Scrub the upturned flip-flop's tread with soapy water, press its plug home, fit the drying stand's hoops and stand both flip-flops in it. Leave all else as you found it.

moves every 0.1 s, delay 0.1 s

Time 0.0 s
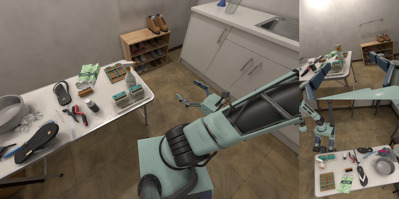C555 R552603343437506577577497564138e583513283

hold
R500498500
R500491500e500491500
R500483500e501483500
R500477500e499477500
R500473500e495474499
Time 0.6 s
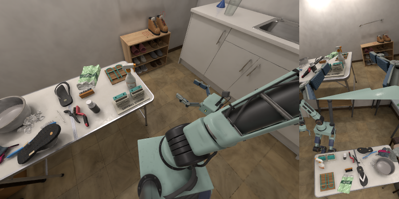C555 R552603343437506577577497564138e582514282

R500475500e497476499
R500479500e500479500
R501480500e501480500
R500481500e502481500
R500485500e506484502
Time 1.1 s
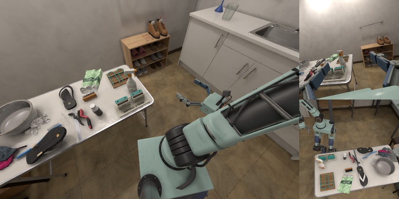C555 R552602343437506577577497564138e581512282

R500492500e507491502
hold
hold
hold
hold
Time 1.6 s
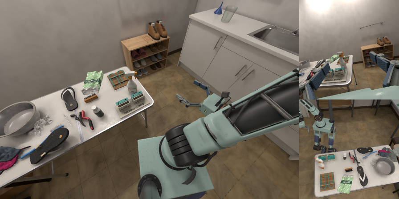C555 R552604343437506577577497564138e583513283

hold
B500501500
B499502501
B498505502
B498507502
B497509503
B496511503
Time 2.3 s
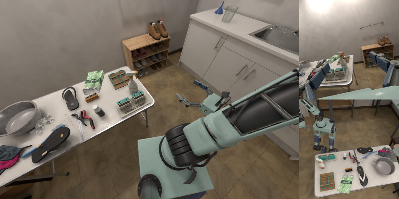C555 R552603343437506577577497564138e582513282

B496513504
B495515505
B495516506
B494519506
B493520506
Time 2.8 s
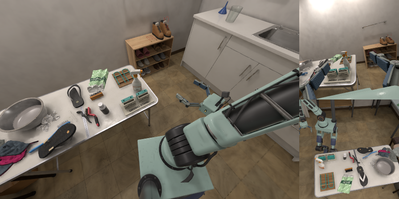C555 R552603343437506577577497564138e582513282

B492522507
B492524508
B492526509
B491528509
B490529509
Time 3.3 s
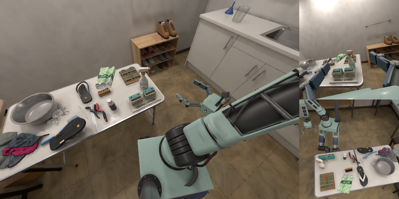C555 R552603343437506577577497564138e581513282

B489530510
B489531510
B489533510
B489534511
B488535512
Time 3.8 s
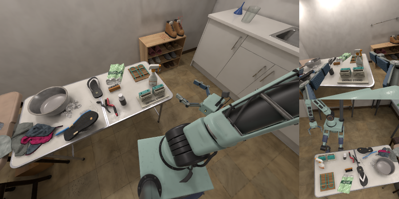C555 R552604343437506577577497564138e581513282

B488536512
B487537512
B487538512
B487539512
B487539513
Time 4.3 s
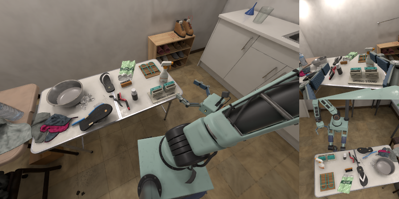C555 R552604343437506577577497564138e580513282

B487540513
B486540513
B486540513
B486540513
B486540513
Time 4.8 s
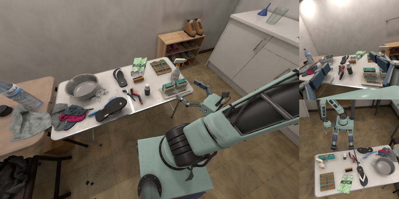C555 R552603343437506577577497564138e583513283

B487540513
B487540513
B487540513
B486540513
B486539513
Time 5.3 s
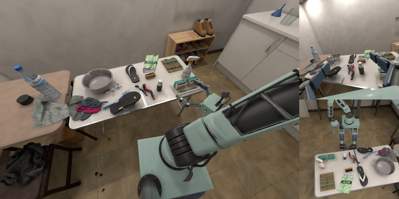C555 R552604343437506577577497564138e583513282

B487538512
B487538512
B488537512
B488536512
B488535511
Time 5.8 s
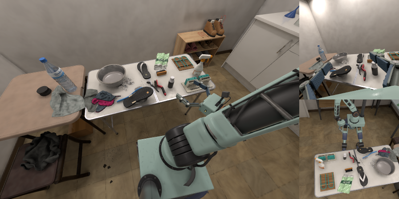C555 R552603343437506577577497564138e581513282

B488534511
B489533511
B489532510
B490529509
B490528509
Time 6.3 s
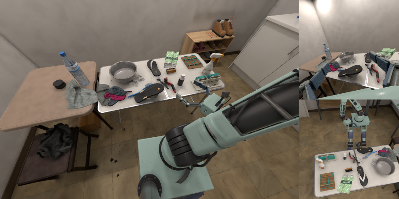C555 R552603343437506577577497564138e581513282

B491527509
B492526509
B492524508
B492522507
B493520506
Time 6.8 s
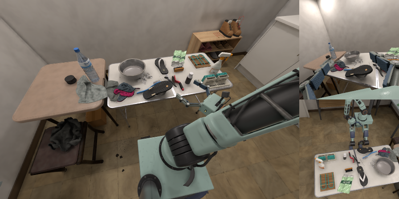C555 R552603343437506577577497564138e583513282

B494519506
B495517506
B495515505
B496513504
B497510503
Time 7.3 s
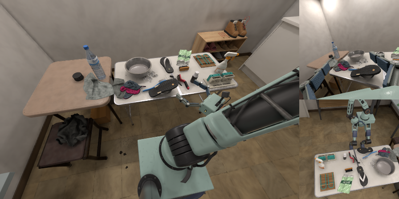C555 R552603343437506577577497564138e583513282

B497508503
B497507502
B498505502
hold
hold
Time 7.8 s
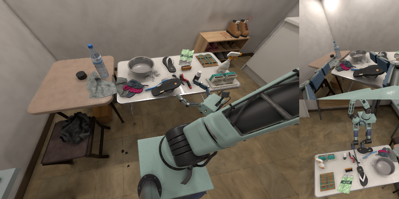C555 R552603343437506577577497564138e583513283

hold
hold
R504505512494500500490
R508511526487501501472
R509516539481502501500
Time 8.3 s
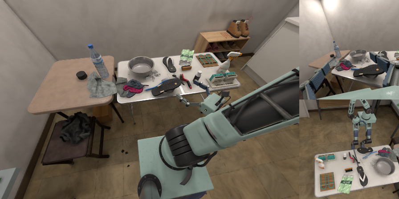C555 R553605347437511577577501564135e580512285

R508521546477504501462
R503524548475507500500
R498526547475510499470
R493527545476513498500
R489529545477516497471
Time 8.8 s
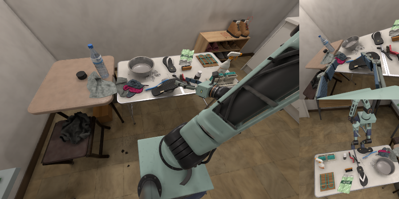C555 R554617371444542571583528549081e567508295

R485530544477519496500
R483530541477521495478
R481529539478523495500
R478528537479525494480
R478526533481525493500
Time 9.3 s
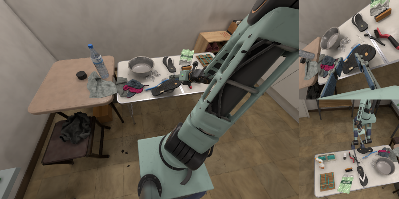C555 R546632393469571564594534508040e556507304

R478524531482526493500
R480521529483527493500
R481518528484527492500e489528542
R481516524485526492500
R483514521486526491500
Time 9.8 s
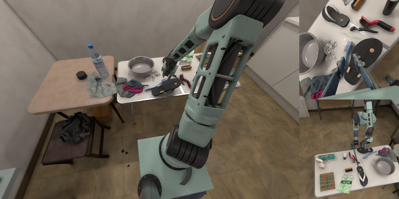C555 R533646410508592538585514449031e547521328

R486511517488522492500
R491508511492516494500
R496504506496510496500
R498502503498505498500
R499501501499502499500
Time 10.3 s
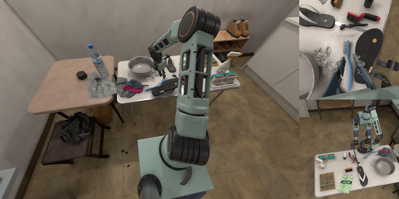C555 R527650417527595516565494424031e538534341

hold
hold
hold
hold
R492507499500498500500
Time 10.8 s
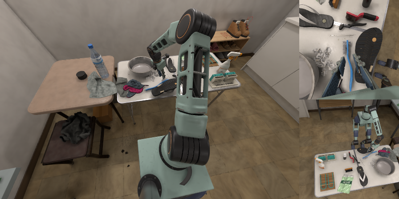C555 R527651417528595515564493423031e538534341

R483517497500497500494
R483528496500497500500
R489534497500498500495
R496532499
R501527501
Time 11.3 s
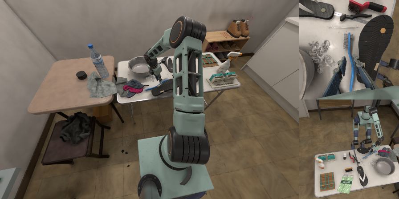C555 R521665416527595516567493426024e533541346

R505522503
R505520504
R504515503
R503508501
R502502501501499500500
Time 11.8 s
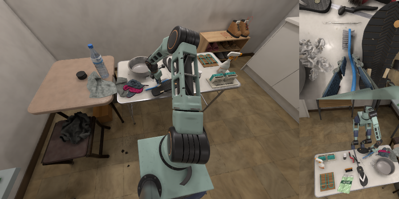C555 R523674417527595516567493426024e533547349

hold
R500500500
R500500499500500500476
hold
R500500500
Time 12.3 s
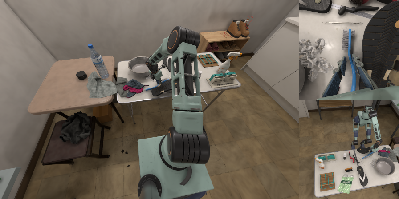C555 R523674417527595517567494426022e533547349

hold
hold
hold
hold
hold
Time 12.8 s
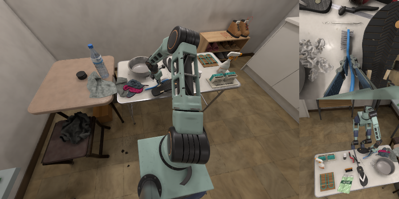C555 R523674417527595517567494426009e533547349

R498489499
R495476497
R494464497
R492460499500496499500
R491465507500485496500
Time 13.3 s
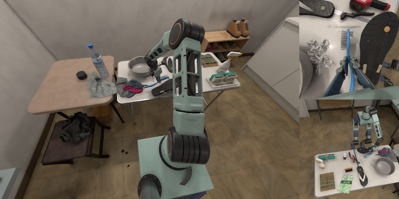C555 R520660416527595518569494428009e534538344

R490470517500474492500
R489476523501467489500
R488479526501463488500
R486482526501462486500
R485483527501461485500
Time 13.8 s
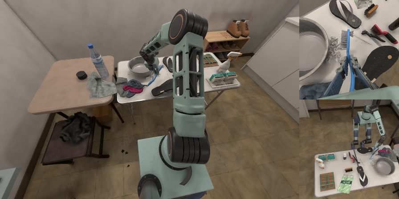C555 R514647428529588537595477481009e531534341

R485486527500463484500
R484487528500463482500
R483490528500463480500
R483492528500464479500
R482493530500465478500
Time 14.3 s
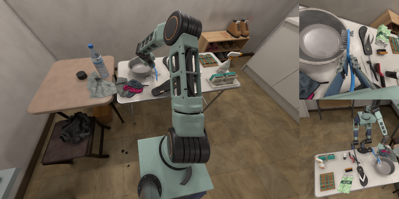C555 R506641441526580555577449538009e528535342

R481495531501466477500
R481495532501467475500
R481496534500468474500
R481495538500469472500
R483496538500472472500
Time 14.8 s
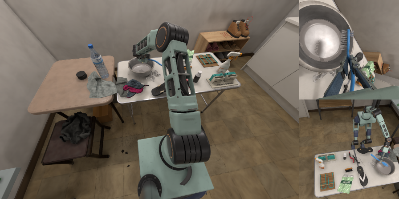C555 R495638461521567571504427568009e520546347

R486500531500478477500
R492506520501486486500
R497507510501493494500
R499506503
R500503500
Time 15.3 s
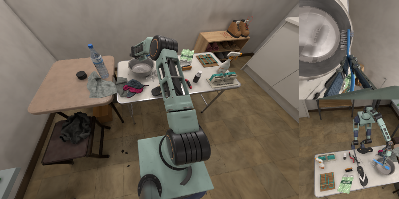C555 R491640471519562576470430564009e516555351

hold
hold
hold
R500511500
R500524500
R500536500
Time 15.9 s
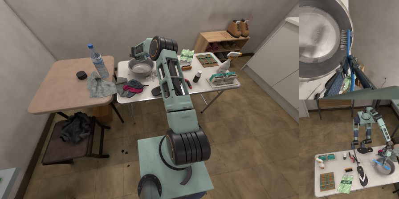C555 R491644471519562576470430565009e515558352

R500539500
R499534500
R499526500
R496514501
R493507502
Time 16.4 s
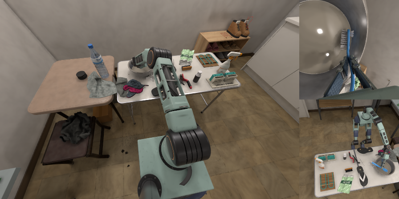C555 R491661471519562576470430565009e512570354

R494501502
R498499501
R504491499
R507482498
R507468497
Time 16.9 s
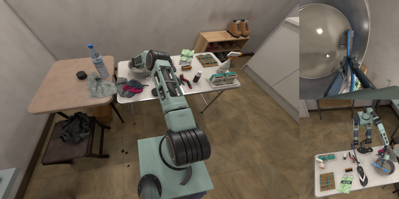C555 R490660471519561577470429564009e513567354

R505457498
R504452497500500500500
R504454494501500499500
R503456484504498498500
R504461473506496498500
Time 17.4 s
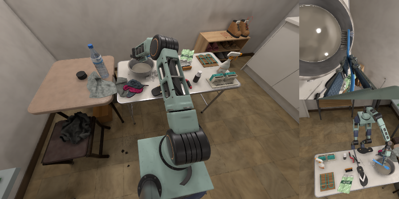C555 R492637469519560578469428563009e517547348

R507464464508494497500
R509469460508493497500e513455472
R512474456508492497500e519459471
R515481455506491497500e521466473
R519491454504489497500e525472474
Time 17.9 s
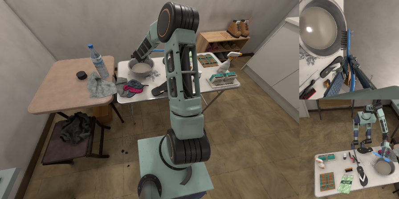C555 R497619448510547588458422547009e525523332

R524499454502488497500e530477477
R526511457498486499500
R527521461494485501500
R528529466489484503500
R527532470486484504500
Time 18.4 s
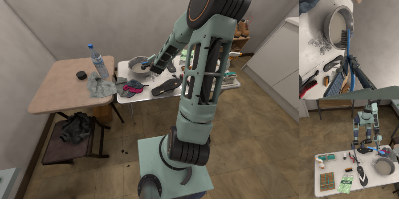C555 R511624424489549586446424537009e546515322

R522529477486486504500
R515522486488490504500
R510513493492494503500
R506506497496497502500
R502502499
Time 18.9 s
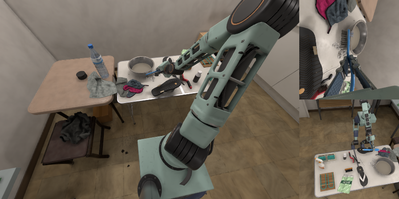C555 R520635415471564571443429541009e564519319

hold
R500500500500500500500
hold
hold
hold
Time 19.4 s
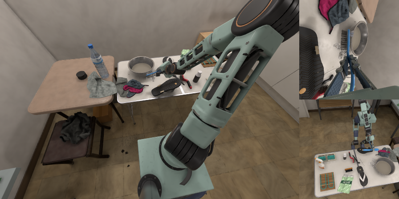C555 R520635415470564570443429541009e566520319

R508499496506500501500
R518498491512500502500
R529501486518499501500
R536505484521497500500
R539508484520495500500e557541487
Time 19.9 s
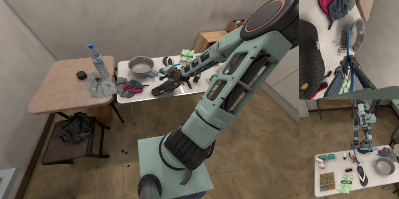C555 R529636411469549581444421525009e580528317

R542509484518493499500
R543506486517492498500
R542504488515492498500
R541504489512491498500
R537505490510492498500
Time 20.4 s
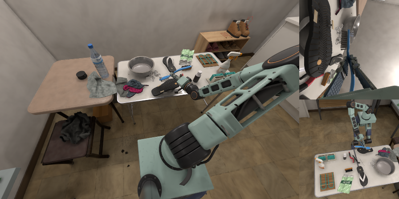C555 R550638405460524588441420495009e601544307

R522512494506495498500
R507519497
R496521499
R489521497
R473520491500500501500
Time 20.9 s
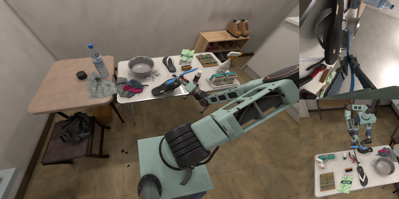C555 R560647402453517587440422482009e609558305

R456521485499500503500
R449523482498500506500
R450525482497499509500
R450522483498499507500
R452519483
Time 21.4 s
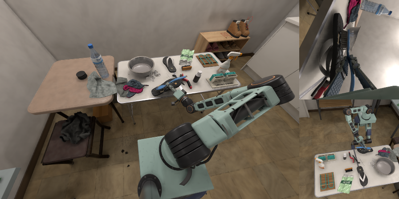C555 R536659393451514586448416484009e610576311

R469511489
R491504496
hold
hold
R521489509500500498500
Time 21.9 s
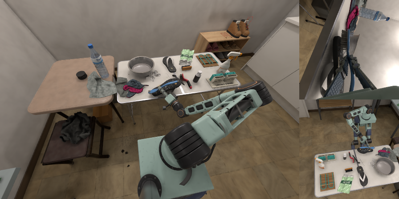C555 R525663389451514586449415484009e609581314

R542477517501500496500
R554469520502500494500e503451480
R559469521502501493500e500454480
R561473521502501494500e499463482
R553481519501500496500e499478487
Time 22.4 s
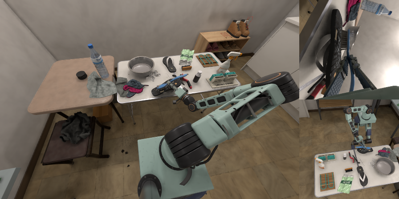C555 R547652397452516586442420483009e609563307

R528496510e501496495
R497510499e502511503
R470518490501501502500
R454522484500501503500
R450525482498500505500
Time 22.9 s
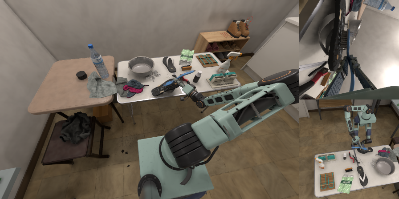C555 R553652400453515587442421482009e610565306

R449527482497499508500
R449525482497499506500
R450522482
R469514488
hold
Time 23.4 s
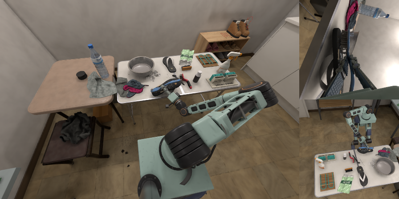C555 R526663391451513586450415484009e609583313

R498504498
hold
R502502500
R520490504499500498500
R541477510500500496500
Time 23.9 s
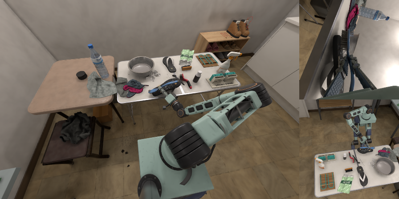C555 R527663390451513586450415484009e610580312

R554468516501500493500
R559469520502500492500
R559474521502500494500
R554481518e500479486
R527496509501501499500
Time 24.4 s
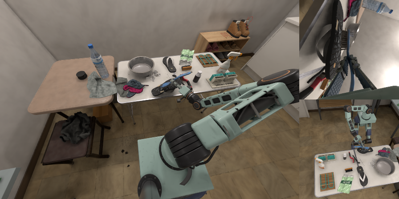C555 R554649399452517586441421482009e609559305

R497511499
R470519491500501501500
R454521484499501503500
R448525481498500506500
R449526482497499508500
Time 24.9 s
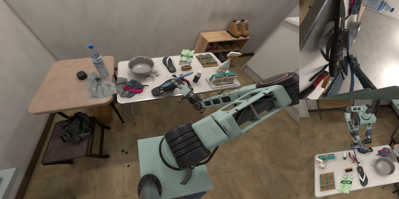C555 R550653398453516587442421483009e611565305

R448524482498499506500
R454519484
R490500497499500498500
R527481510499499496500
R553468519501499494500
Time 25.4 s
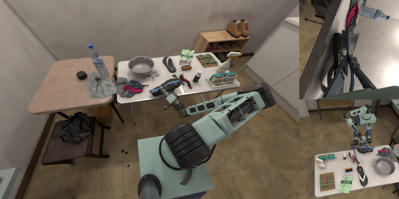C555 R532660391452514587448416485009e611574309

R560468522502500492500e499451480
R560474521502500494500e498464483
R552482518501500497500e499479488
R527497509
R496511499
